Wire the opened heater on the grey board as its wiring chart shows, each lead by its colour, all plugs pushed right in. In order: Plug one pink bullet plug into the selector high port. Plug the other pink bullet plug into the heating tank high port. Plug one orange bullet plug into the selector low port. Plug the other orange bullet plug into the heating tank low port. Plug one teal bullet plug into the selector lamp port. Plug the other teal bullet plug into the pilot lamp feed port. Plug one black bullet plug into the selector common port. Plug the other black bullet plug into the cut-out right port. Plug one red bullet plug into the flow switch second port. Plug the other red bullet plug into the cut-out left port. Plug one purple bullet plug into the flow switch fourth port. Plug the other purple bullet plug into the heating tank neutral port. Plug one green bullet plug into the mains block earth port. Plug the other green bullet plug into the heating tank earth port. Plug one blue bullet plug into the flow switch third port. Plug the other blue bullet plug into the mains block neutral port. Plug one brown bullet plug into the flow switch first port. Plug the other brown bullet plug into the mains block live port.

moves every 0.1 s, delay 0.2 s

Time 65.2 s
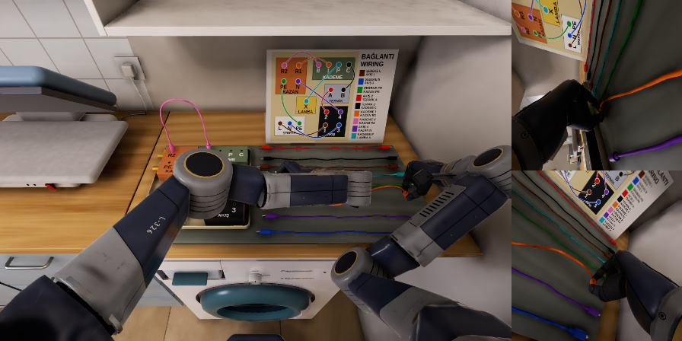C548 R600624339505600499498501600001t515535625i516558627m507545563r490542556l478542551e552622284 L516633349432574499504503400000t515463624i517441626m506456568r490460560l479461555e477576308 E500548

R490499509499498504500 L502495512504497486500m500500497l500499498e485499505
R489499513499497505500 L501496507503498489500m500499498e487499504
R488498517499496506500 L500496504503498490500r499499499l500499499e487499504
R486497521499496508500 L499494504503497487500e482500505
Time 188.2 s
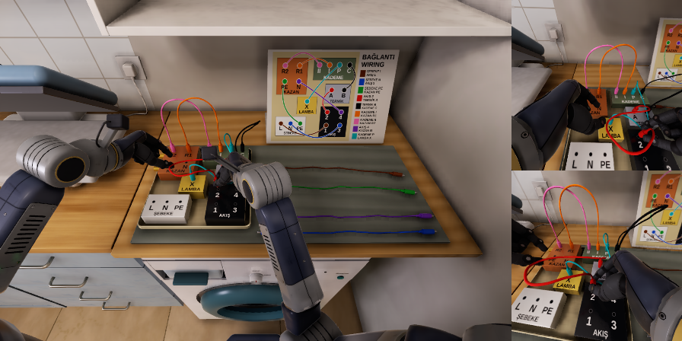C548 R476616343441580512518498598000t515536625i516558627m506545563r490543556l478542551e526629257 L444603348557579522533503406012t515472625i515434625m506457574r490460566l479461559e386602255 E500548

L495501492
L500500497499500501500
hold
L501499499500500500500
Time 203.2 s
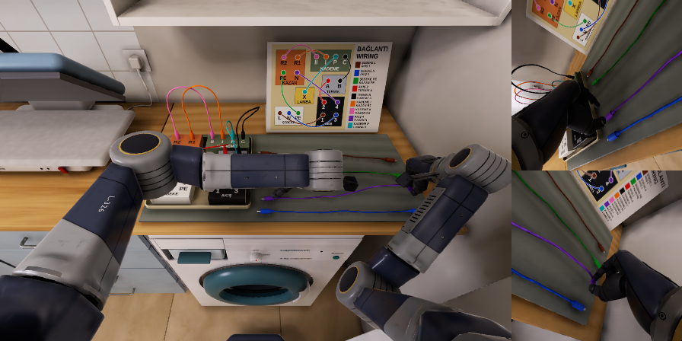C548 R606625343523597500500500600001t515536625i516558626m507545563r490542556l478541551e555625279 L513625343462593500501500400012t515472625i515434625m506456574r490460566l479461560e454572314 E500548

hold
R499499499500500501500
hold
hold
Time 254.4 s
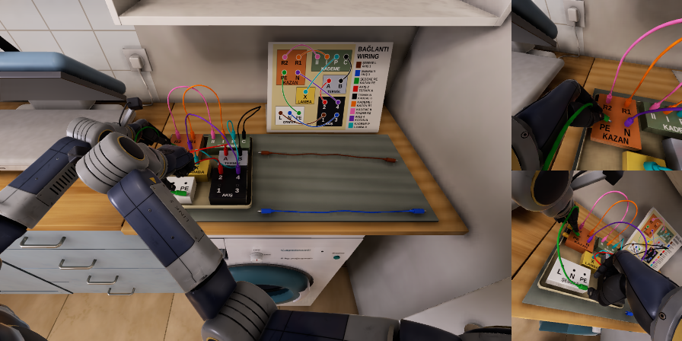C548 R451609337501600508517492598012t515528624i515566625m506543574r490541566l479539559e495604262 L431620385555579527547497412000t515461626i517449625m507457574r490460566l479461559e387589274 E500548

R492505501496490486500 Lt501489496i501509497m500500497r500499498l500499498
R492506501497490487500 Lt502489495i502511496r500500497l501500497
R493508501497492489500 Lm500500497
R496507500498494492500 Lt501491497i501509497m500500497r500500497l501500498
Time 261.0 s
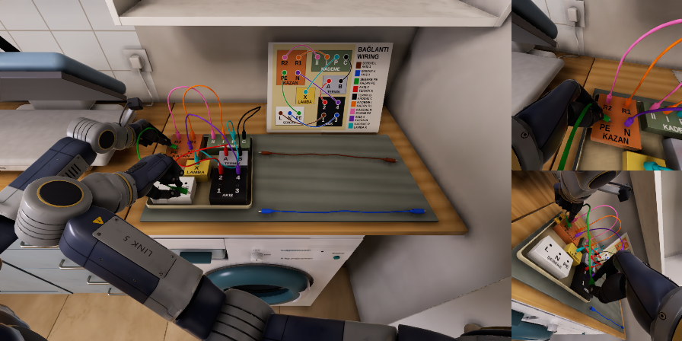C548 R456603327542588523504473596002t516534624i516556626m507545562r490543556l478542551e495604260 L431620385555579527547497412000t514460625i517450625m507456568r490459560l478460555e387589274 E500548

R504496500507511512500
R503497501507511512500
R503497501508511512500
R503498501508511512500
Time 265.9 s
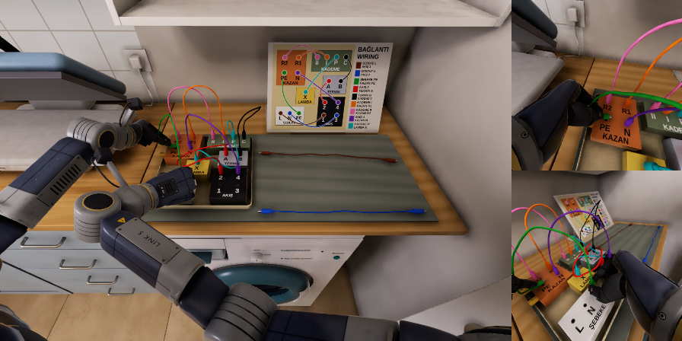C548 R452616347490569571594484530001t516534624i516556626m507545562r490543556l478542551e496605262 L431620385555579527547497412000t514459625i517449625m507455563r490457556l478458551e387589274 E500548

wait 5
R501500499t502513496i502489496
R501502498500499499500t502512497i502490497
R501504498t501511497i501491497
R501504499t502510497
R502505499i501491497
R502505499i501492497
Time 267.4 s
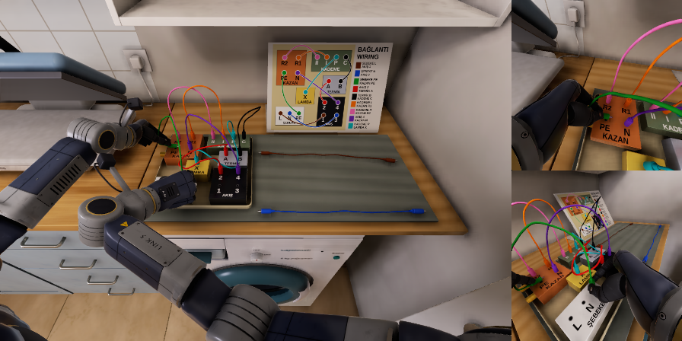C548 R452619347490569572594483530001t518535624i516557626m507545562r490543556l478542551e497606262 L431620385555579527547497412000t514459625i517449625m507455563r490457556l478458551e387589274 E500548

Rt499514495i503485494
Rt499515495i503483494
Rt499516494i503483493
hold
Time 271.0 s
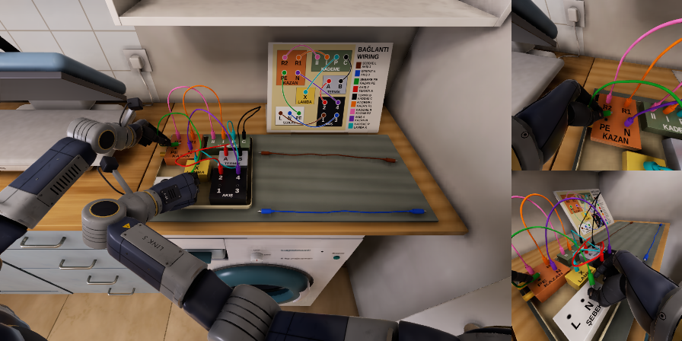C548 R453622347490569571594483530013t515527624i515567626m506544574r490540566l479539560e497606261 L431620385555579527547497412000t514459625i517449625m507455563r490457556l478458551e387589274 E500548

hold
hold
hold
hold
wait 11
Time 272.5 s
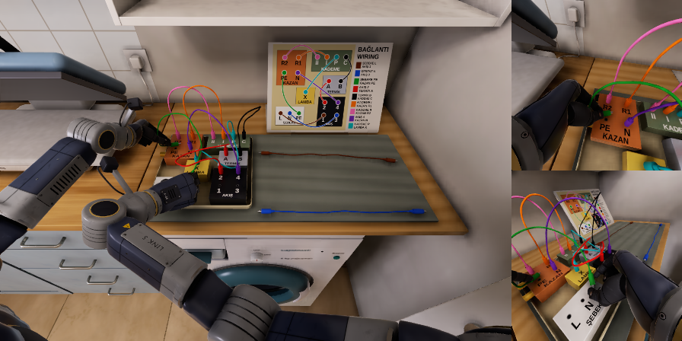C548 R453622347490569571594483530012t515528624i515567626m506544574r490540566l479539560e497606261 L431620385555579527547497412000t514459625i517449625m507455563r490457556l478458551e387589274 E500548

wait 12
R501498498
R502493497
R502488495
R502484493
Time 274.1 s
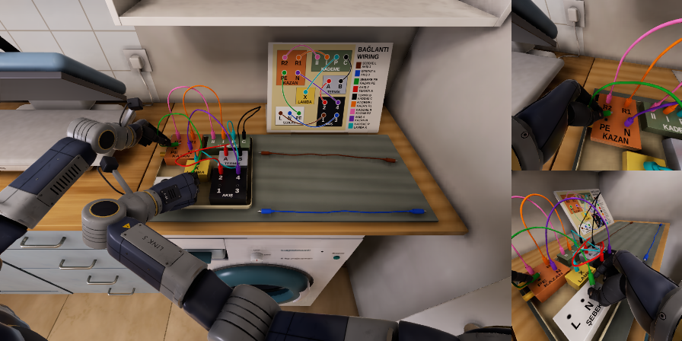C548 R453622347490569571594483530012t515528624i515567626m506544574r490540566l479539560e497606261 L431620385555579527547497412000t514459625i517449625m507455563r490457556l478458551e387589274 E500548

R502482492
R502484493
R502487495
R502493497
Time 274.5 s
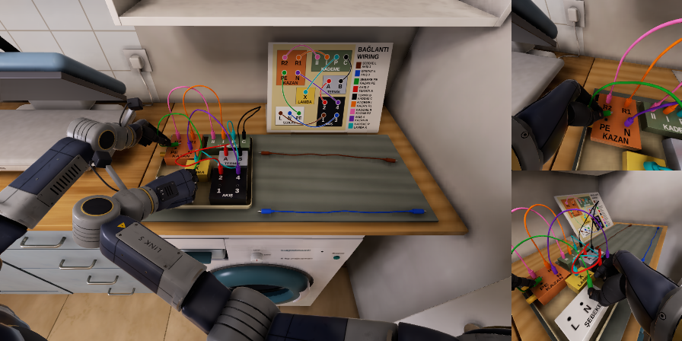C548 R453615345489569571594483530012t515528624i515567626m506544574r490540566l479539560e497606260 L431620385555579527547497412000t514459625i517449625m507455563r490457556l478458551e387589274 E500548

hold
R501499499
hold
hold
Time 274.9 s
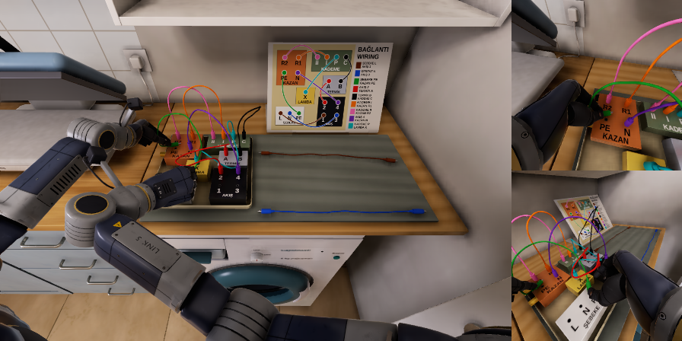C548 R453612344490569571594483530012t515528624i515567626m506544574r490540566l479539560e497606260 L431620385555579527547497412000t514459625i517449625m507455563r490457556l478458551e387589274 E500548

hold
hold
hold
hold
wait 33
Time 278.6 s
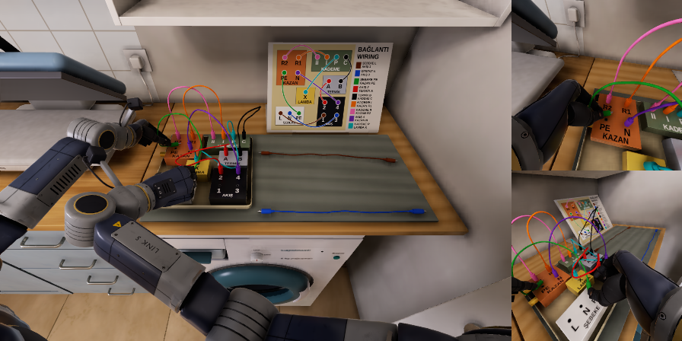C548 R453612344490569571594483530012t515528624i515567626m506544574r490540566l479539560e496606260 L431620385555579527547497412000t514459625i517449625m507455563r490457556l478458551e387589274 E500548

hold
hold
hold
hold
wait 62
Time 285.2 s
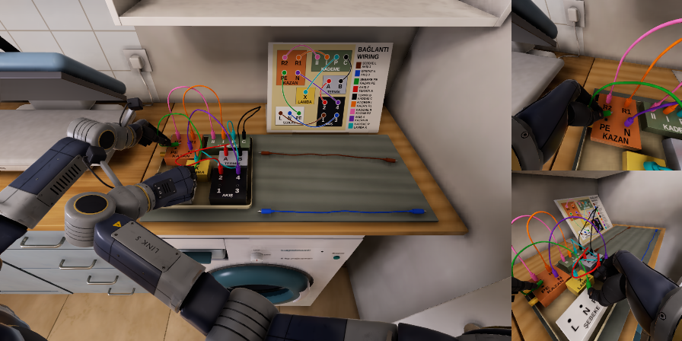C548 R453612344490569571594483530012t515528624i515567626m506544574r490540566l479539560e496606260 L431620385555579527547497412000t514459625i517449625m507455563r490457556l478458551e387589274 E500548

hold
hold
hold
hold
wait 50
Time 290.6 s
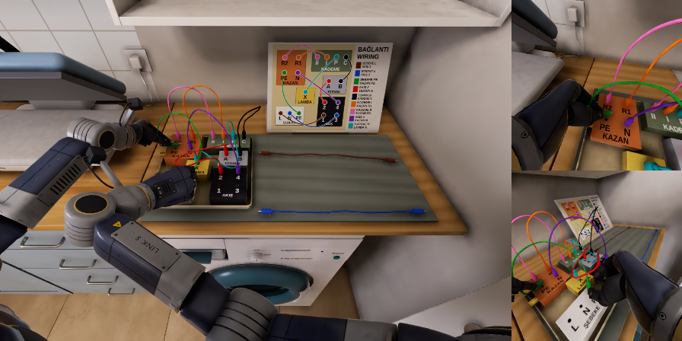C548 R453612344490569571594483530012t515528624i515567626m506544574r490540566l479539560e496606260 L431620385555579527547497412000t514459625i517449625m507455563r490457556l478458551e387589274 E500548

hold
hold
hold
hold
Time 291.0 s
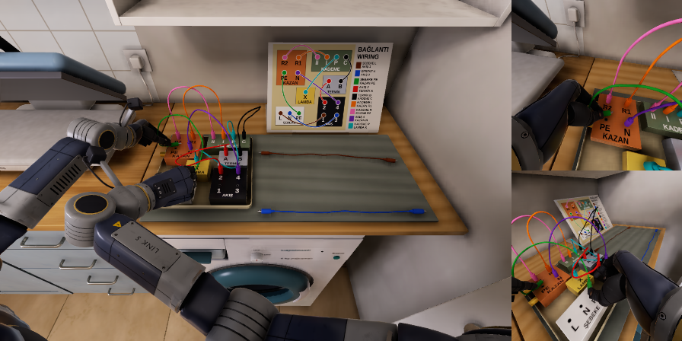C548 R453612344490569571594483530012t515528624i515567626m506544574r490540566l479539560e496606260 L431620385555579527547497412000t514459625i517449625m507455563r490457556l478458551e387589274 E500548

hold
hold
hold
hold
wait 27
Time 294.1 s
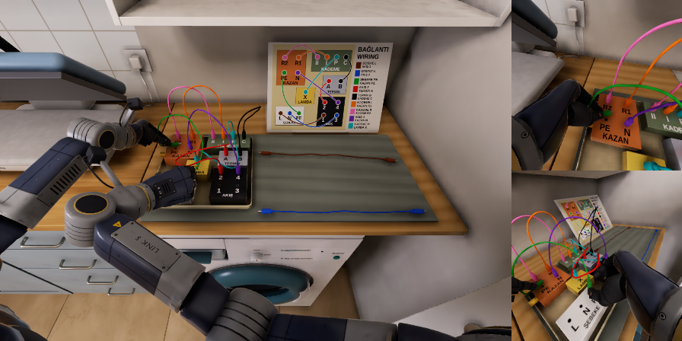C548 R453612344490569571594483530012t515528624i515567626m506544574r490540566l479539560e496606260 L431620385555579527547497412000t514459625i517449625m507455563r490457556l478458551e387589274 E500548

hold
hold
hold
hold
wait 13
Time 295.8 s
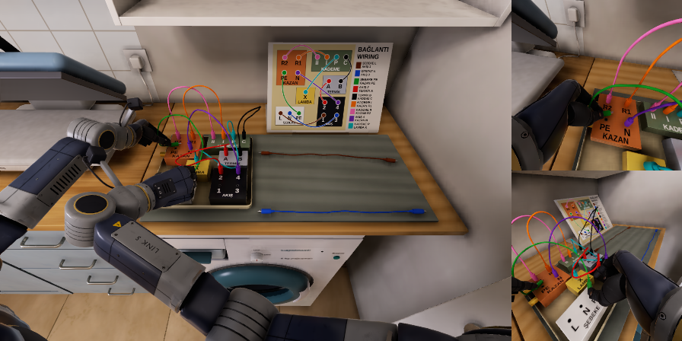C548 R453612344490569571594483530012t515528624i515567626m506544574r490540566l479539560e496606260 L431620385555579527547497412000t514459625i517449625m507455563r490457556l478458551e387589274 E500548

hold
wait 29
R503499494 Lt501489496i501510496
R507497491 Lt501497498i500502499m500500503r500501502l500501502
R513496492499497500500 Lt501508499i498488501m500502507r500501504l501503504
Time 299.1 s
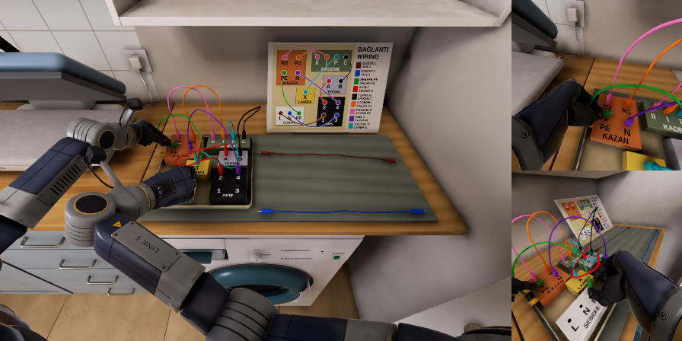C548 R453612344490569571594483530012t515528624i515567626m506544574r490540566l479539560e496606260 L431620385555579527547497412000t514459625i517449625m507455563r490457556l478458551e387589274 E500548

R522495496498494500500 Lt501514500i498485500m500501507r500502509l500502505
R535491504497490501500 Lt501513500i499486500m500500506
R546486512496486501500 Lm499499504r500501505l500500502
R550484516496484501500 L503500500501499501500r500500502l500500502
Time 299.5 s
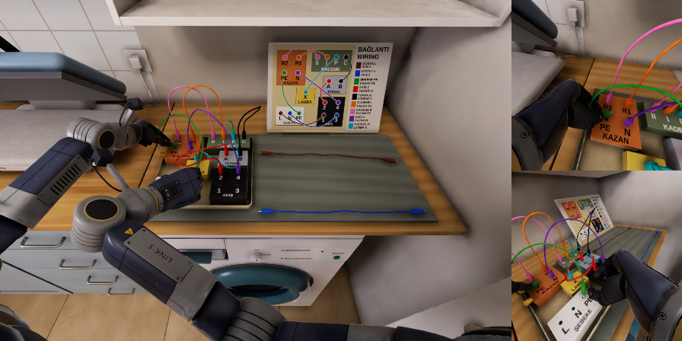C548 R459611341486571570592484535012t515528624i515567626m506544574r490540566l479539560e501612258 L431620385555579527547497412000t515465624i516442626m507457569r490458560l479460555e387589274 E500548

R549482518496484501500 L505502500502498501500m500500502
R548480518497484501500 L506503499503498501500r500500501l500500502
R548479516497484501500 L505502499503498501500m500500501
R549480516497485501500 L503500499501499501500
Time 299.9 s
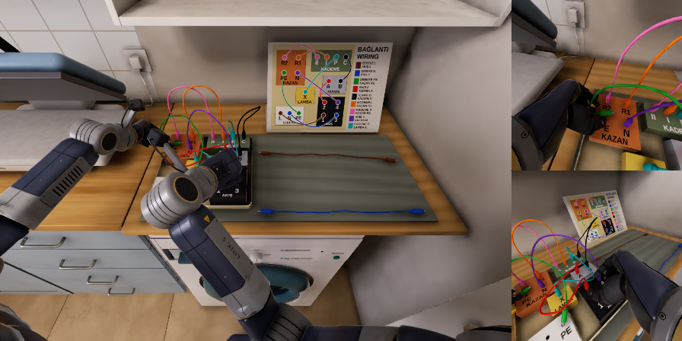C548 R476605346471574561583488554012t515528624i515567626m506544574r490540566l479539560e513622259 L431620385554579529548499412013t515473624i516434626m506456573r490459565l478460557e387590274 E500548

R549480516497485501500e503494521 Ll501500501
R549481516496485500500
R548482516496486500500
R548483515497486501500
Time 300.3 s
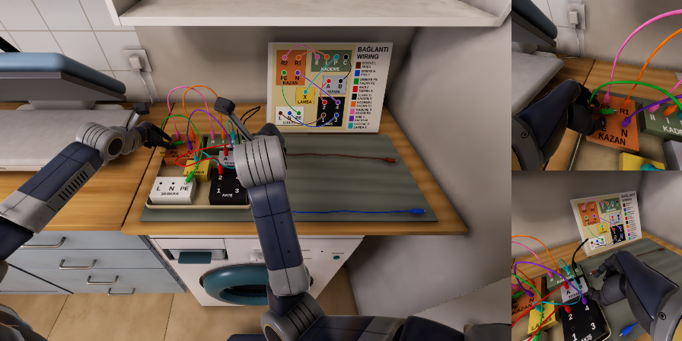C548 R499595355455577546566493575012t515528624i515567626m506544574r490540566l479539560e517622266 L433621386553579532550501413014t515473624i516433626m506456574r490459566l478460559e388591274 E500548

R547484514497487501500
R538487511497490500500 L501499499
R526491507499493500500
R513496502
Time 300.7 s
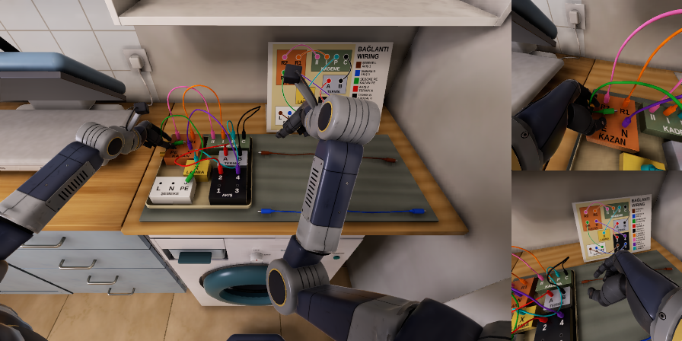C548 R520588361446578531548499588012t515528624i515567626m506544574r490540566l479539560e520614282 L433621386553579532550501413014t515473624i516433626m506456574r490459566l479460559e388591274 E500548

hold
hold
hold
hold
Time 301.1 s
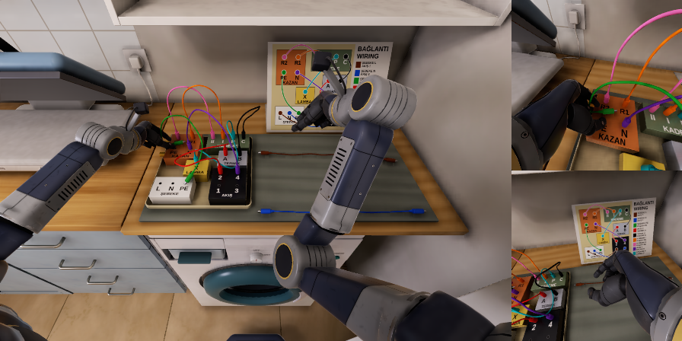C548 R527586363444579527543500590012t515528624i515567626m506544574r490540566l479539560e523610288 L432621386553579532550501413014t515473624i516433626m506456574r490459566l479460559e388591274 E500548

hold
L503501502500502500500t500496499i500503499
R501499499 L504503505500504500500t500492498i500508498m500500498r500500498l500500498
L505503506500504500500t500497499i500503499m500501500r500501500l500501500
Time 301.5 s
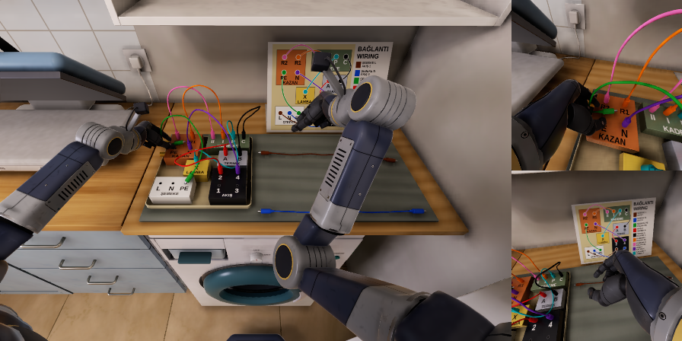C548 R526586363444579527543499590012t515528624i515567626m506544574r490540566l479539560e523610288 L432621386553579532550501413014t515473624i516433626m506456574r490459566l479460559e388591274 E500548

L506503505501504500500t500496499i500504499m500500499r500500498l500500499
L505504502t500496499i500504499m500500497r500500497l500500498
L505505500m500500497l501499497
Lt499505502i499495502m500500502r500500502l500500502
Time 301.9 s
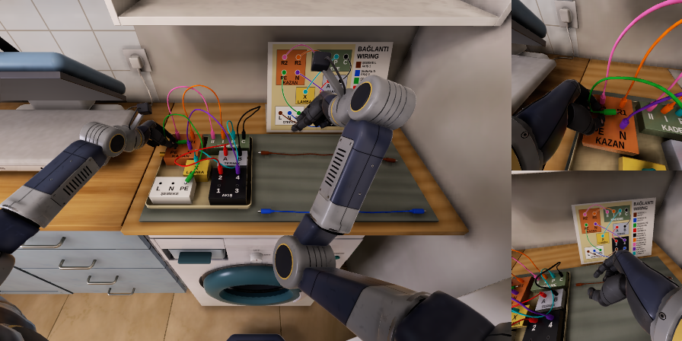C548 R526586363444579527543499590012t515528624i515567626m506544574r490540566l479539560e523610288 L434623388555579528544502410005t515468623i516439624m506457573r490460565l479461558e389591276 E500548

Li499494502m500500502r500500502l500501503
Lt498510503m500500502
L502502499499500501500t498509502i499497501m500500502r500500501
Li500497500
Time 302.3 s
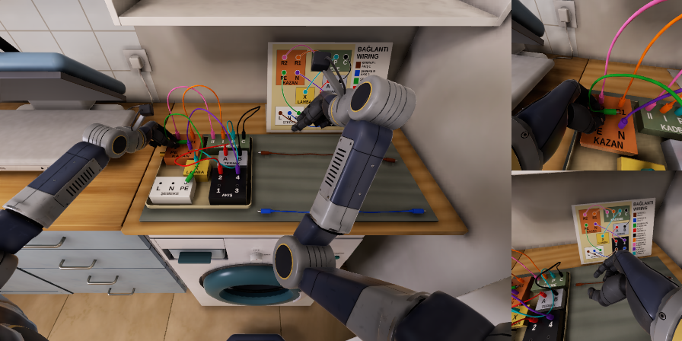C548 R526586363444579527543499590012t515528624i515567626m506544574r490540566l479539560e523610288 L435624389555578529544502410005t516467624i515437625m506457573r490460565l478461559e390592277 E500548

Lt497508501m500500501
Li500498500
Lt496507501
Li500501500
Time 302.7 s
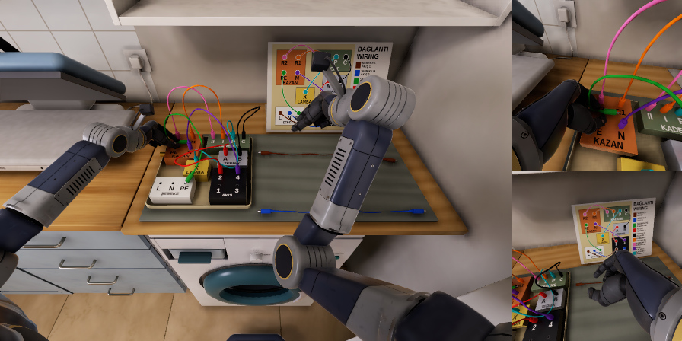C548 R526586363444579527543499590012t515528624i515567626m506544574r490540566l479539560e523610288 L435624389555579529544502410010t517470625i515435625m506457574r490460566l478461559e390591277 E500548

hold
Lt496503500i500502500
Lt498496500i500505500
L501502498t498495500
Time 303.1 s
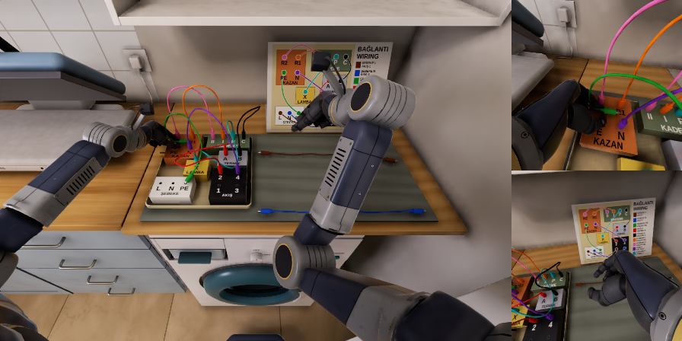C548 R526586363444579527543499590012t515528624i515567626m506544574r490540566l479539560e523610288 L435624389555579528544502410011t517472625i515435625m506457574r490460566l478461559e390591277 E500548

Li500505500
Lt498494500i501505500
Lt498494499i501505500
Lt498493499i501506500
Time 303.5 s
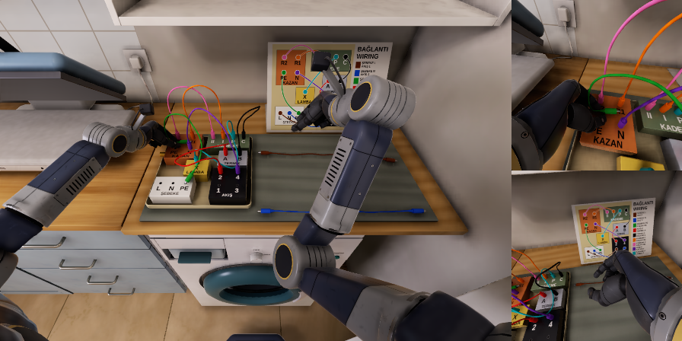C548 R526586363444579527543499590012t515528624i515567626m506544574r490540566l479539560e523610288 L435624389555579528544501410005t517469625i516440626m506457574r490460566l478461559e389591277 E500548

Lt497493499i500506500
Lt497499499i500506499
Li501506498
Lt498497499i501503499
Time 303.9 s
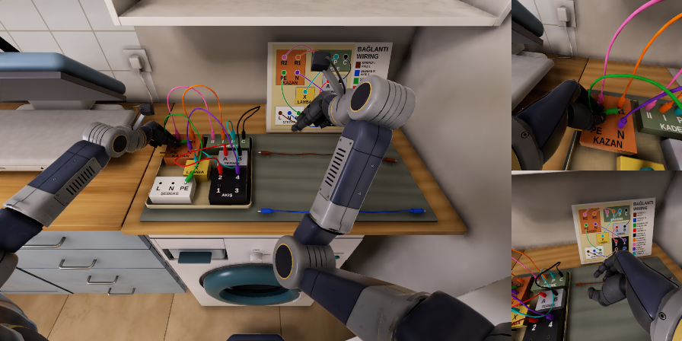C548 R526586364444579527543499590012t515528624i515567626m506544574r490540566l479539560e523610288 L435624389555579528544501410000t517465625i516446626m506457574r490460566l478461559e389591277 E500548

Lt498490498i501506498m500500499r500500499l501499499
Lt498489497i501506498m500500497r500500497l501499498
Ll501500497
Lm500500497r500500497l500500497
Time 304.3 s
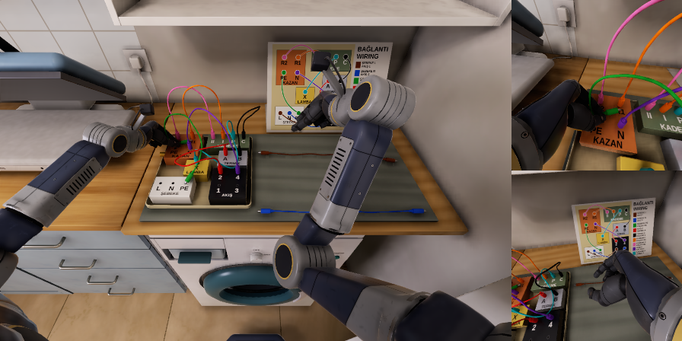C548 R526586363444579527543499590012t515528624i515567626m506544574r490540566l479539560e523610288 L435624389555579528544501410000t517465625i517450625m506457574r490460565l479461559e390591277 E500548

Lm500500497r500499498
Lr500499498
L499498499l500499499
L497493498m500500499e497494500
L496487497e495491499
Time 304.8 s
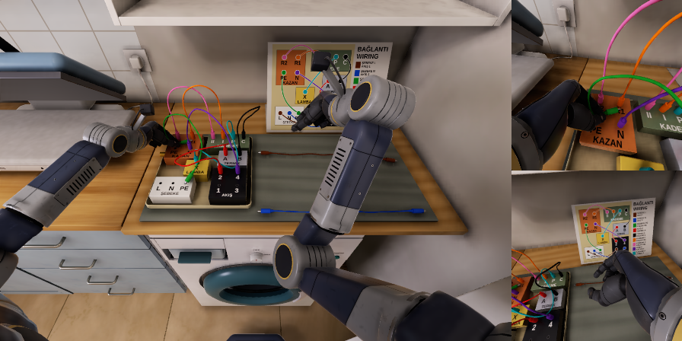C548 R526586364444579527543499590012t515528624i515567626m506544574r490540566l479539560e523610288 L435624389555579528544501410000t517464625i517450625m506457569r490459561l479461556e389591277 E500548

L496483496m500500499r500500499
L495481496t499492498m500499498r500499498l500500499
L494480496l500499498
L495481497m500499498r500499498
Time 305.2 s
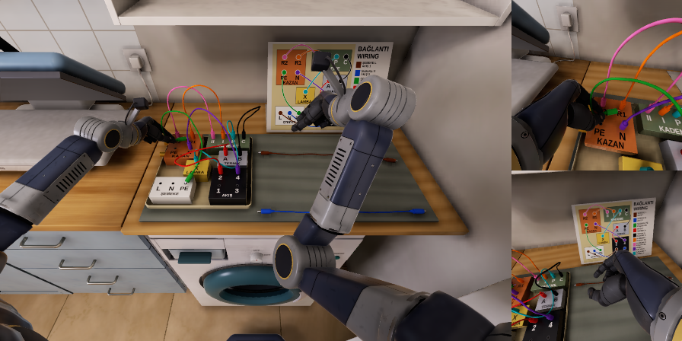C548 R526586363444579527543499590012t515528624i515567626m506544574r490540566l479539560e523610288 L434619388555579528544502410000t517463624i517450625m506457568r490459561l478460555e388588276 E500548

L495484497t499493498
L497489497
L500495498
hold
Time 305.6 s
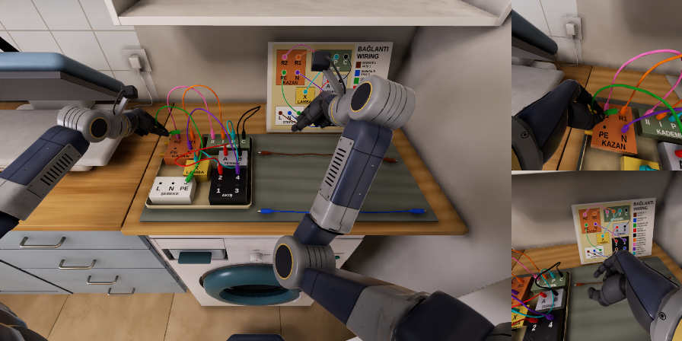C548 R526586363444579527543499590012t515528624i515567626m506544574r490540566l479539560e523610288 L430611386555579528544502410000t517462624i517450625m506455566r490458559l478459553e386585275 E500548

hold
L500490497502500500500e498495499
L498480495503500500500e495492496
L496473493504500500500e494491495
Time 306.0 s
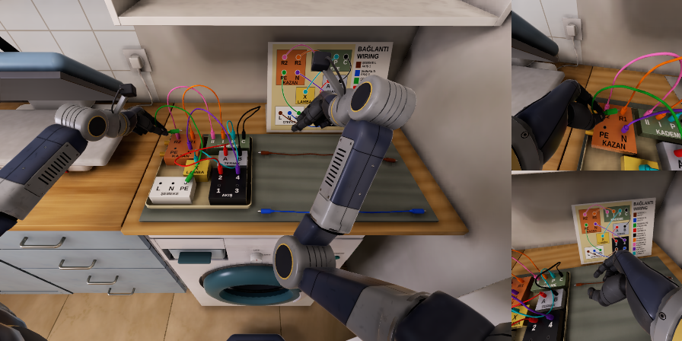C548 R526586363444579527543499590012t515528624i515567626m506544574r490540566l479539560e523610288 L430611386555579528544502410000t517462624i517450625m506455566r490458558l478459553e386585275 E500548

L497469492504500500500
L497468492504500500500
L499469493504500500500
L501469494505500500500e496490497
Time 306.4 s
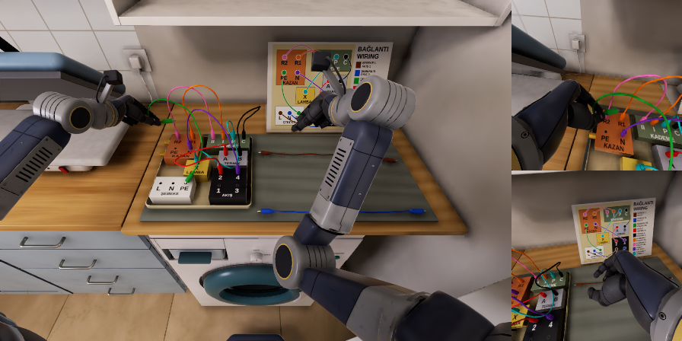C548 R526586363444579527543499590012t515528624i515567626m506544574r490540566l479539560e523610288 L429600384555577533544507411000t517462624i517450625m506455566r490458558l478459553e383581272 E500548

L503468495505501500500e496490497
L506469495505501500500e498489501
L508469495505500500500e498490501
L509469496506500500500e499491502
